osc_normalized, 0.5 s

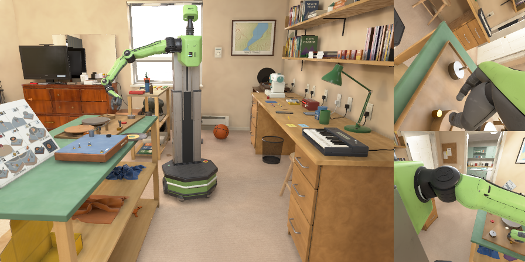R 174 -626 73, 37 -21 -90, 52 85 1, 14, tips 15 27 124, 16 67 125, 6 44 74, -10 40 66. Base. Camera 2335 -573 475, -93 26 -27, 27 96 0

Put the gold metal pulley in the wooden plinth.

[-0.025, -0.009, -0.024, 0.009, 0.013, -0.047, 0.71, 0.000, 0.000, 0.000, 0.000, 0.000, 0.000, 0.000, 0.000, 0.000, 0.000, 0.000, 0.000, 0.000, 0.000, 0.000]
